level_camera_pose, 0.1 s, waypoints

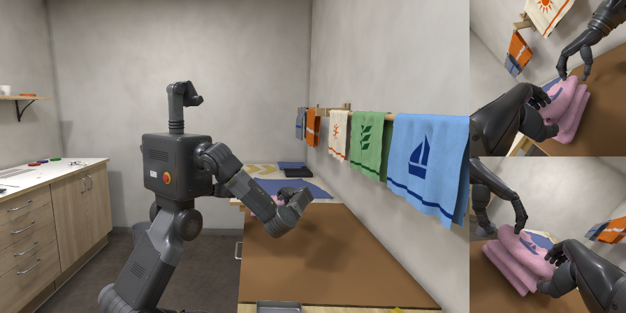R 243 505 1422, -16 82 55, -23 -57 79, 46, tips 15 17 125, 21 77 125, 4 77 125, -13 78 122, -28 80 109. L 97 505 1436, 46 82 34, -66 57 -49, 46, tips 15 -16 124, 21 -77 125, 4 -78 125, -12 -78 122, -28 -80 109. Base. Camera 1390, 0 18 98, 100 1 0
R561626605484582555477443579046t500500500i500500500m500500500r500500500l500500500 L524626609546582534434557451046t500500500i500500500m500500500r500500500l500500500 B500500500

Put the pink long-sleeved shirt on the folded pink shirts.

R562622600484582555477443579051t500498500i500503500m500503500r500501500l500502500 L520622606546582534434557451051t500502500i500499500m500499500r500499500l501497500
